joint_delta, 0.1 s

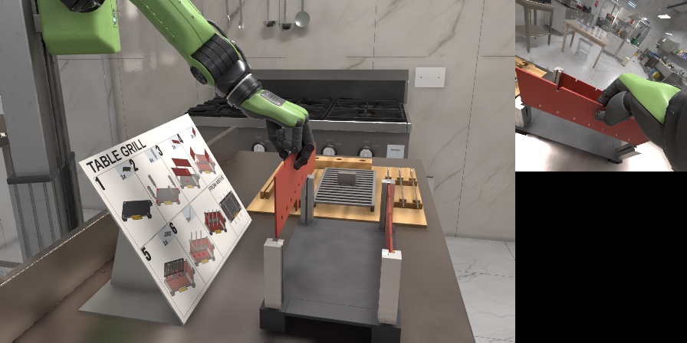R joints -52 109 85 -10 135, 498 -571 1094, 18 5 -98, 87 -47 13, 0, tips 15 40 124, 25 52 125, 7 53 125, -10 41 57. Torso joints 890. Base. Camera 327 -1330 1318, 13 95 -30, 99 -14 -2

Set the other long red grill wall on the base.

R501502499500501500t502524489i496490496m498488494r500500500 T494
